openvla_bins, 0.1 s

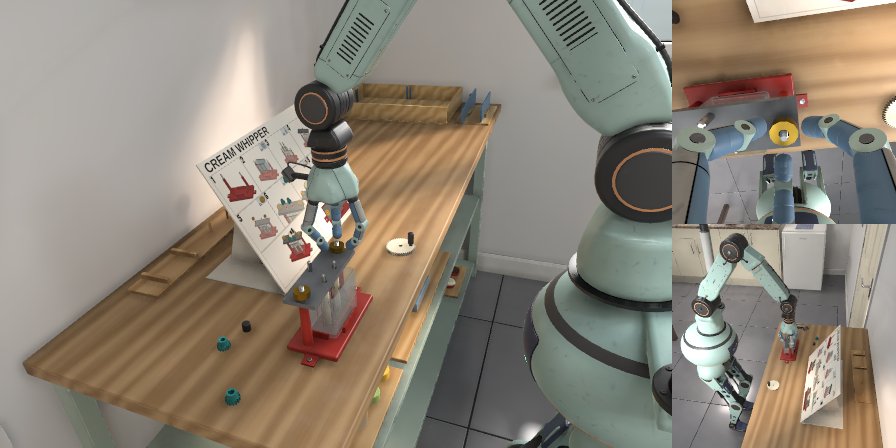R 2 27 908, 8 87 48, 86 -30 40, 37, tips 0 -26 146, 23 13 147, -23 13 146. Base. Camera 1421, -7 -87 -49

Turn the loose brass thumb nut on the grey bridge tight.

128 129 129 127 116 121 66 128 128 128 128 128 128 128 128 128 128 128 128
